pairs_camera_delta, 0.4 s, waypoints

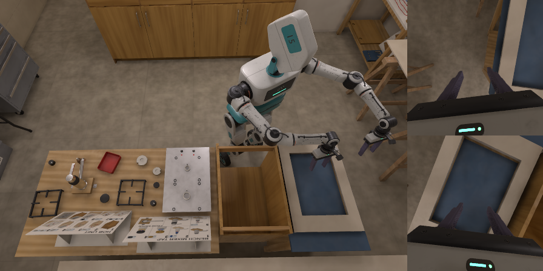R 685 188 1387, 9 66 74, -96 25 -11, 73. L 1009 100 1430, 8 66 75, -96 26 -12, 73. Base. Camera 2258, -2 -47 -88

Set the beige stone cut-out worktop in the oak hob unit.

R: position x=+0 y=-1 z=+0 rotation rx=-0.1 ry=-0.1 rz=+0.1 | L: position x=+1 y=-1 z=+0 rotation rx=-0.2 ry=+0.1 rz=-0.1 | base forward=-2 left=+0 turn_left=-10.9
